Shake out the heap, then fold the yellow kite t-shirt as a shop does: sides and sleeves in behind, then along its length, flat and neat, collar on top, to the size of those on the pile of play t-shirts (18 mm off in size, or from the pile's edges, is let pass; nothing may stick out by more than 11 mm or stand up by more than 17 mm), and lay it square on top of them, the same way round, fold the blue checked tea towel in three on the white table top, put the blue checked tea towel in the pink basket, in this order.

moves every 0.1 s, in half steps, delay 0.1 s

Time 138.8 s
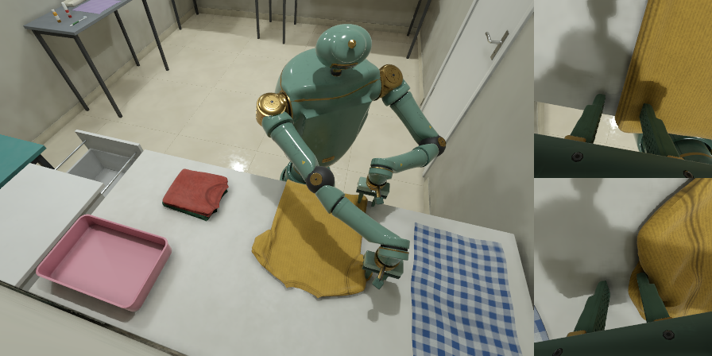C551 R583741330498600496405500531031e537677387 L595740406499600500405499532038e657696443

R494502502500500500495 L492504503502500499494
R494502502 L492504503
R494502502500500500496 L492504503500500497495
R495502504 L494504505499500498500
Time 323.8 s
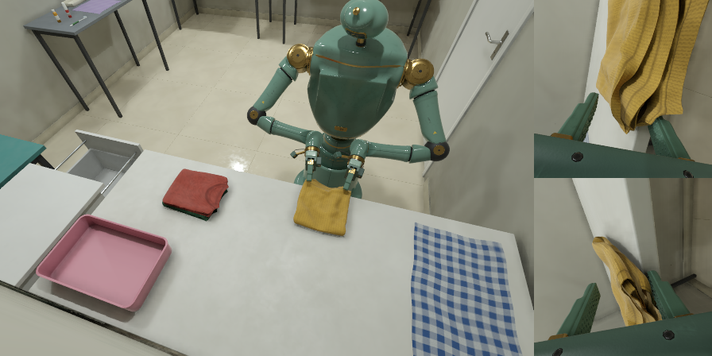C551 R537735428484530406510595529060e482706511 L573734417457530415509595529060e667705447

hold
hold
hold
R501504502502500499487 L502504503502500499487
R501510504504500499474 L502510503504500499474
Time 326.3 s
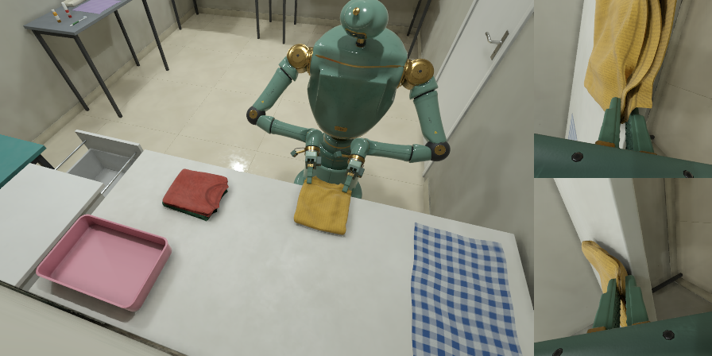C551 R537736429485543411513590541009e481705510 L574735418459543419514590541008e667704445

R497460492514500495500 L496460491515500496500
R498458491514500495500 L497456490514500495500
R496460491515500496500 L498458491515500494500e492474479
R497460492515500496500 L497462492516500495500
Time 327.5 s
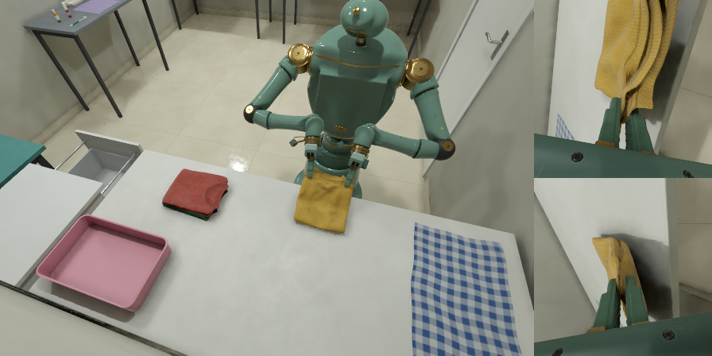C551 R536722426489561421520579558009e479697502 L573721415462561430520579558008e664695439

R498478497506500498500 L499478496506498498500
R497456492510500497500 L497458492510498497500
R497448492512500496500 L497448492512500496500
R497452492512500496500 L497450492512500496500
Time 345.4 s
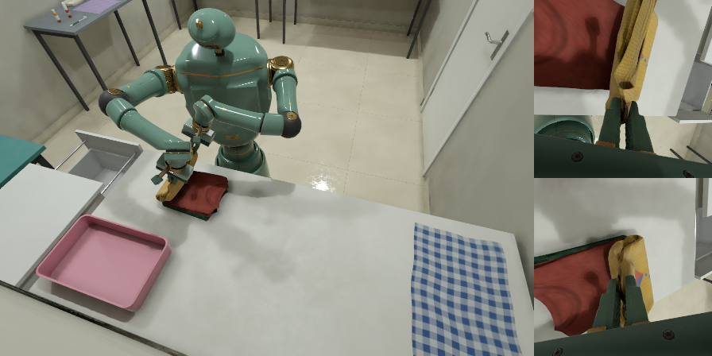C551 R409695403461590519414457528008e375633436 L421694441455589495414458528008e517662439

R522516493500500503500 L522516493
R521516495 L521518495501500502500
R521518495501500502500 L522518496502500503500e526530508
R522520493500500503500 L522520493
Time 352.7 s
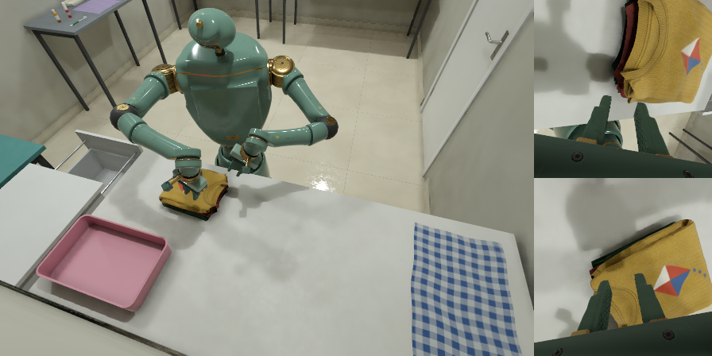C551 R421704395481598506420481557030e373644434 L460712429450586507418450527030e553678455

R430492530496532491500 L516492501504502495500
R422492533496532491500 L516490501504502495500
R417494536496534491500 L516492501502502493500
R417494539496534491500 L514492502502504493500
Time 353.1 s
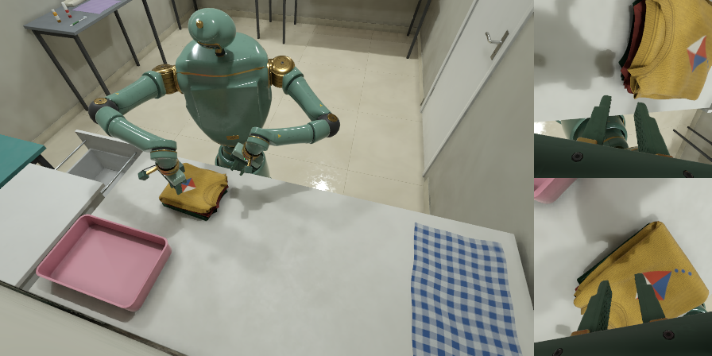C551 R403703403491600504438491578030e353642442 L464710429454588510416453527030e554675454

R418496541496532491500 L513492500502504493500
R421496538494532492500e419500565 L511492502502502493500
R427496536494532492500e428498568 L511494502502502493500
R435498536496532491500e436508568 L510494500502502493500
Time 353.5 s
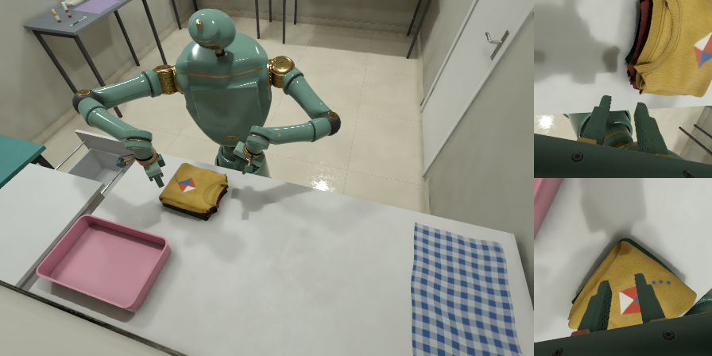C551 R388702410498600501455498589030e335643456 L467709429458590512414456528030e554672453

R445498536497534490500 L506496501502502496500
R452504536500534487500
R456506535500532487500 L500498500
R459510538502532486500
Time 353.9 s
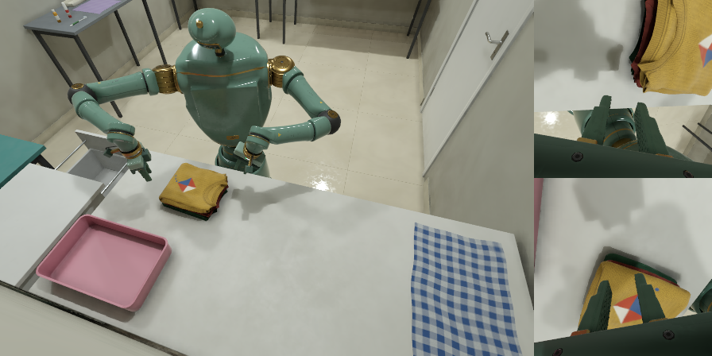C551 R377703418507600499479503598030e323647471 L467709429460591513414458528030e554671453

R464512542502532486500
R468514541500532487500
R471516541500532487500
R477520542502530486500
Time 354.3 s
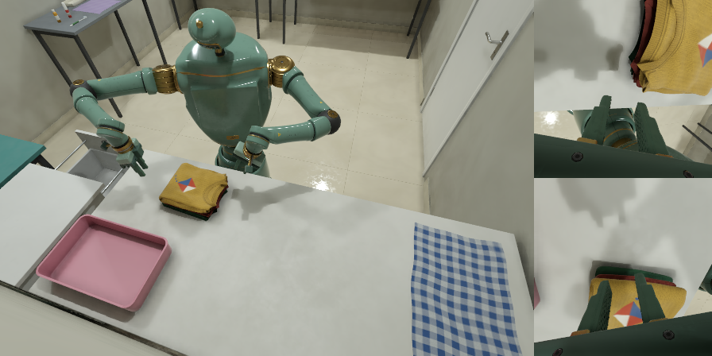C551 R370706427517598496503504600030e316652486 L467709429460591513414458529030e554671453

R479522543502530486500
R484520539500530487500
R491512524500520493500
hold
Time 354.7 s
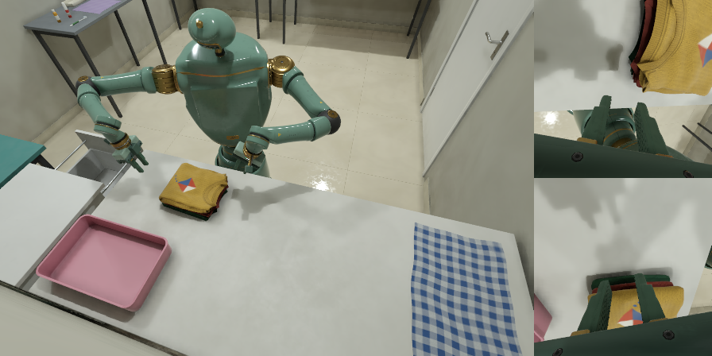C551 R366710434524597492523502597030e313656499 L467709429460591513414458529030e554671453

R501500502
hold
R500498497500496500503 L495500504499500498503
R505500476500484503500 L478500517496500495500
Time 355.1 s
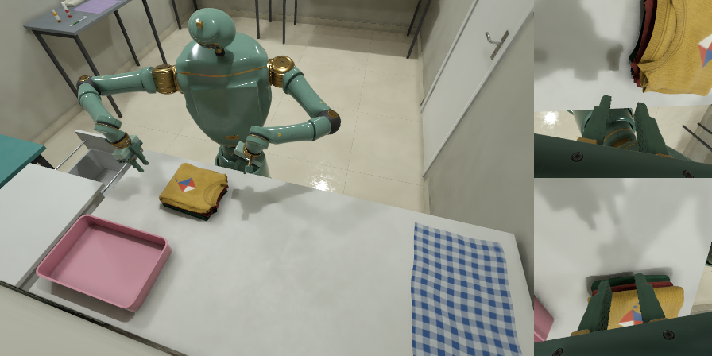C551 R366710434524597492523502597033e313656499 L467709429460591513414458529033e553671453

R511502454499472508504 L456502528493500490504
R515502446500468513500 L447504532492498486500
R517500445498466514503 L448504534492498486503
R519500449497466512500 L452506533492500489500e448492474
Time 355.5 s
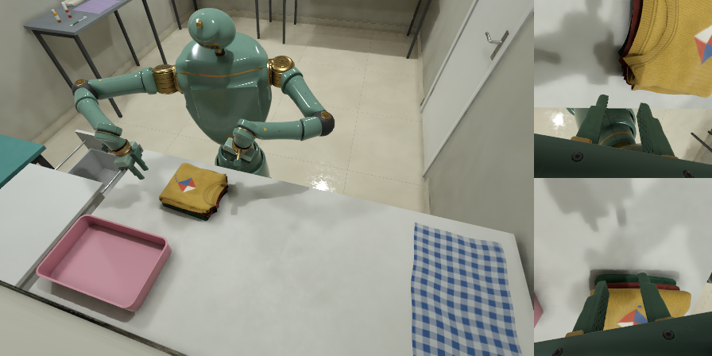C551 R369711423518598497500503600040e317653483 L457710435469595508410468530040e544668447

R521500452498466511503e530480433 L453506530492500489503e445492476
R521502455498466511500 L456508528492500489500
R523500453497466512504 L456508528490500487504
R523502458498466511500 L459510528490498487500
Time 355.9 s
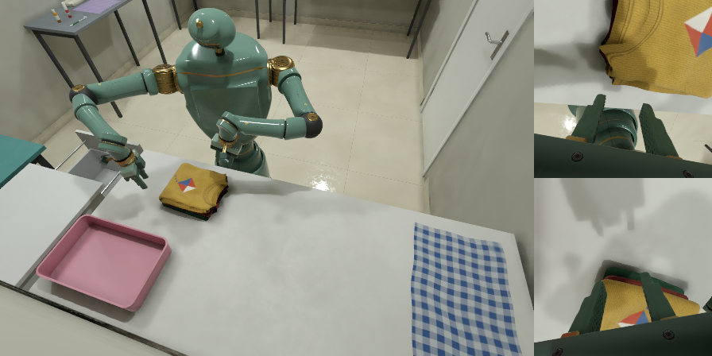C551 R375711411509600500470502595047e324649469 L446712442479598501407479532047e531665442

R525502459498466511503 L461510524492498489503
R527504463497466512500 L462510523492500489500
R531502465497466510503 L465510521492500489504
R536504468502466503500 L465514521493500490500
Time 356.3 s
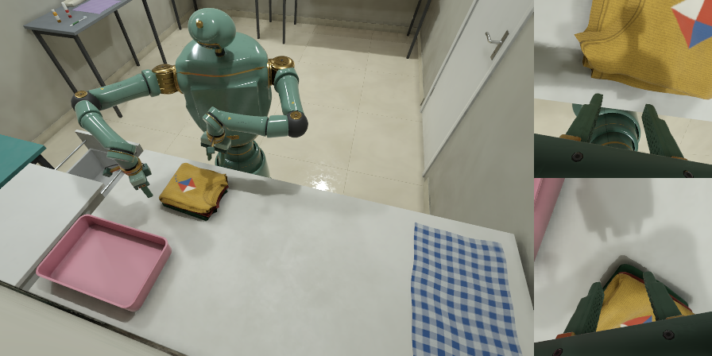C551 R380712404501600501449500586053e332648458 L438714447486599495406489532054e518660439

R540510470506466495503 L464518522492500493503
R547518470510464490500 L464524519492498496500
R550524470511466492503 L464526519492498496504
R553528471511466492500 L469530518492500496500e454518505
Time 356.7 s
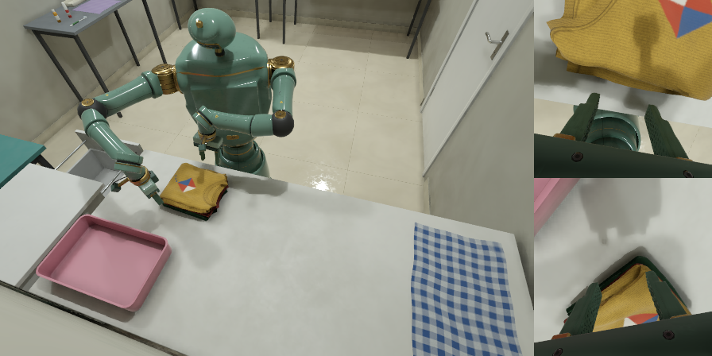C551 R391717396505599510426496568059e343652448 L430720451492599489405496531061e506660439

R551530475510466490503 L474530515492500496504
R548532477508466491500 L480530510492500496500
R542532479508466491503 L486526508493500498500
R534532485510466490500 L492522506496500498500
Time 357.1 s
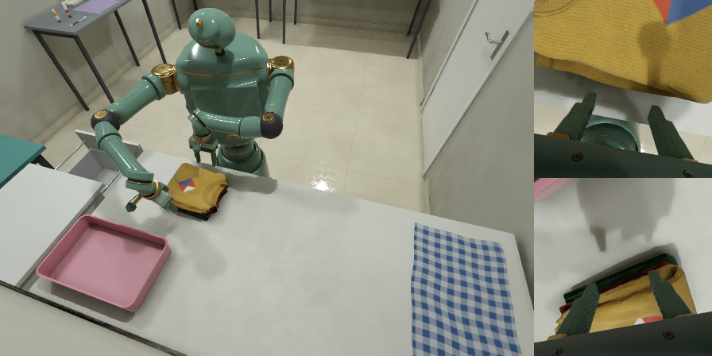C551 R400723392507598519413497548065e355658440 L426726453494599484405499531065e498663440

R524530492508468491500e543522478 L495520504
R515530496504478495500 L497520502
R510528500500490497500 L498518501
R507528502499496498500 L498518501
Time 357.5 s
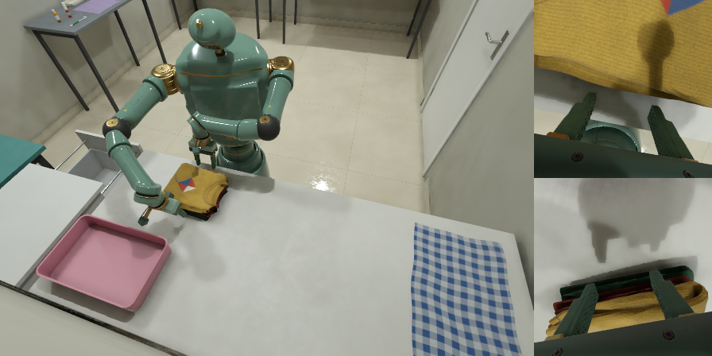C551 R404730390508596525406499533065e362662437 L425730453495599484405500531065e496666441

R505524504499496498500 L498516501
R504514502 L500508500
hold
hold
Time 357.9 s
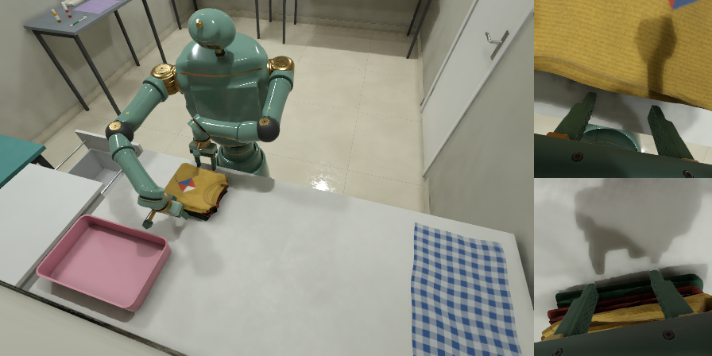C551 R405733391508597525405500531065e362665437 L425733453495599484405500531065e496668441

hold
R500496507 L498496497
R503492510 L496492491
R504490512 L497490490
R504490512 L497492490
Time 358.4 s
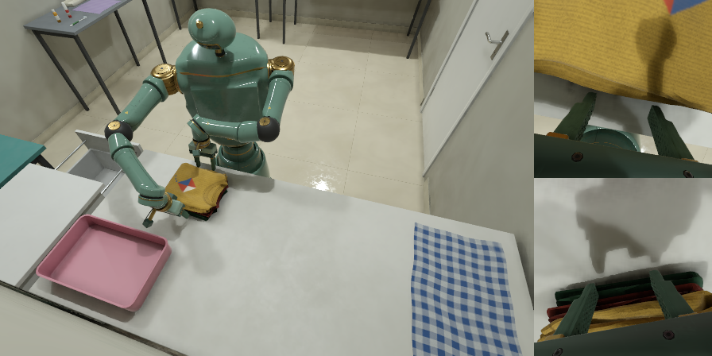C551 R405732392508597525405500531065e361664437 L424732452495599484405500531065e496667441

R501492512 L497492490
R503492510 L497492492
R504492512 L497492492
R503494510 L497492492
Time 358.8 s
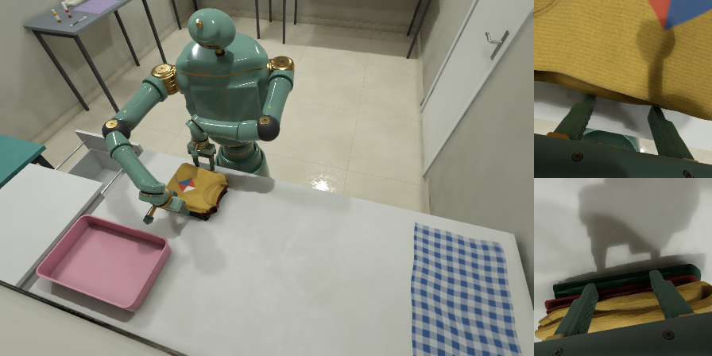C551 R406731394508597524405500531065e359663438 L424730450495599484405500531065e496666441

R502494509 L497494492
R502494509 L497494492
R503492510 L497494492
R504494509 L498494494
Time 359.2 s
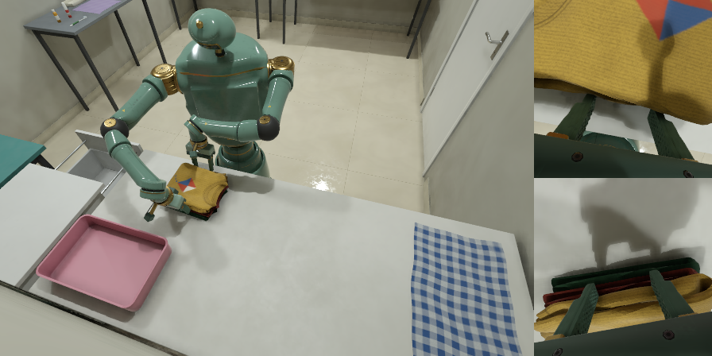C551 R406729396508597525405500531065e358662438 L423729448495599484405500531065e496666441

hold
R501498502
hold
hold
R501498504 L500498497
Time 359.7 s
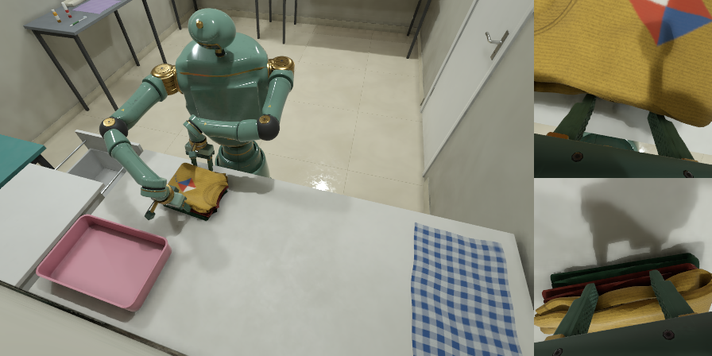C551 R406729397508597525405500531065e358662438 L423728447495599484405500531065e496665441

R502496506 L499496496
R503496508 L498496494
R502494509 L498496494
R502494509 L498496494
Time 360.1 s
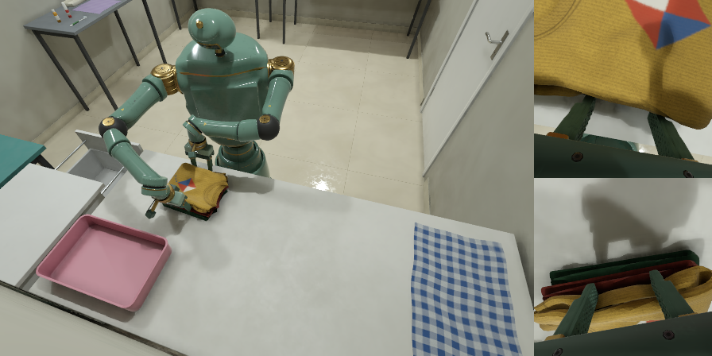C551 R407728398508597525405500531065e357661439 L422728446495599484405500531065e496665441

R502496509 L498494494
R503496508 L496494495
R502496506 L498496497
hold
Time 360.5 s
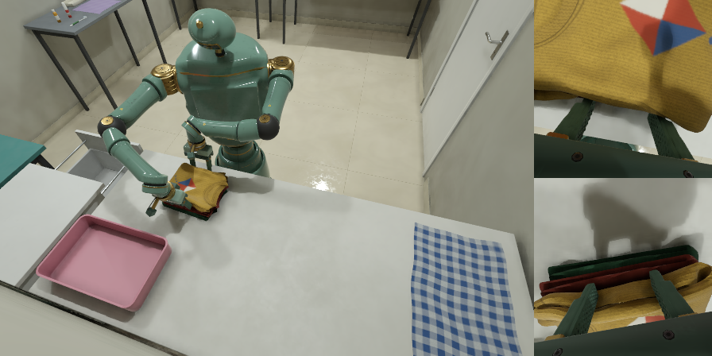C551 R407728400508597525405500531065e356661439 L422727445495599484405500531065e496665441

hold
R501498502
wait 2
R499498496 L502498506
R497498490 L503498510
R495498486 L505496514
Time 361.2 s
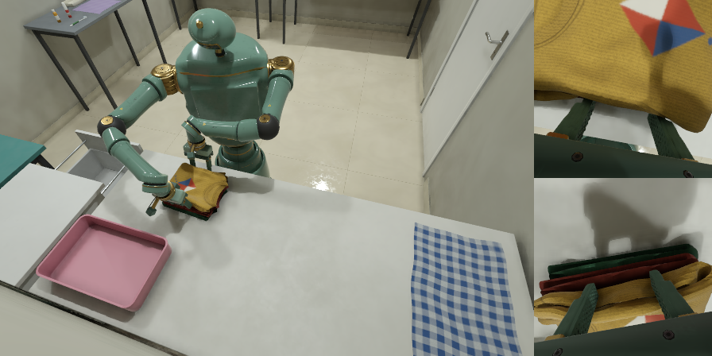C551 R407727399508597525405500531065e357661439 L422727445495598484405500531065e496664441

R494496485 L506496518
R494496482 L507496520
R495496479 L505498521e503502500
R494496482 L507498520
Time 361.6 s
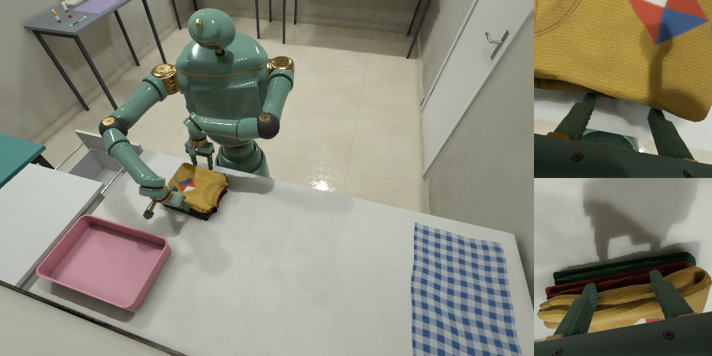C551 R406727395508597525405500531065e359661438 L423726449495598483405500531065e496664441

R492496483 L507496520
R494498485 L505496516
R498498487 L502498513
hold
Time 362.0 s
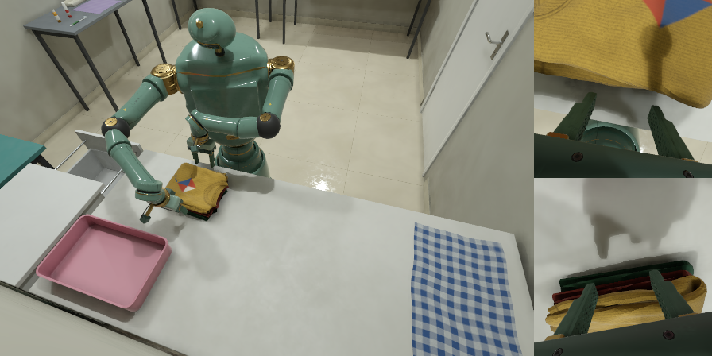C551 R405726391508596525405500531065e361661437 L425726453495598483405500531065e496663440

R499498498 L502498503
L501498502
hold
R500496503498500501507 L498498501500500500507
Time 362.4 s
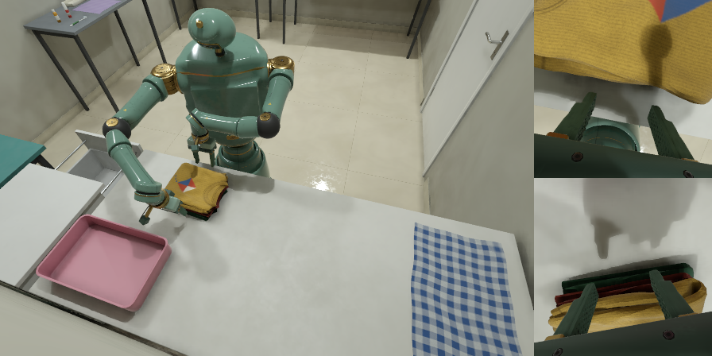C551 R404726391508597525405500531065e361661437 L425726453495598484405500531065e496663440

R496484505497500502500 L494484499502500499500
R493470508494500502508 L489470496504500499508
R493466510494500502500 L486468495504500499500
R494470512494500502507 L486472495504500499507
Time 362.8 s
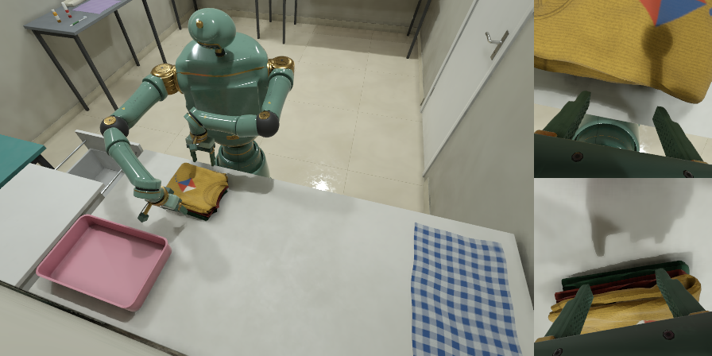C551 R403722392507597521405500531078e358658438 L423722452495599486405500531078e495659441

R494478515494500502500 L486478491504500499500
R495484516492500503505e477480512 L486484488504500499505
R497490522492500503500 L485490486504500499500
R497494527492500503505 L484494485506500498505
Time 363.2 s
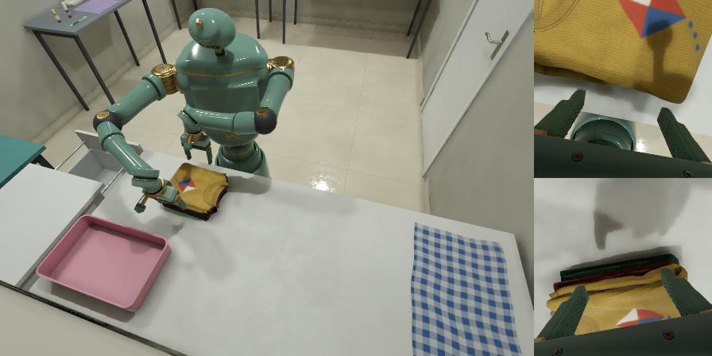C551 R402718395505599516405500531090e353654441 L420718450496599489405500531090e493658441

R497498530491500502500 L481496481506500498500
R497498532491500502505 L482498479506500498505
R499496528492500503500 L487500482504500499500
R501498522492500503500 L492500489504500499500
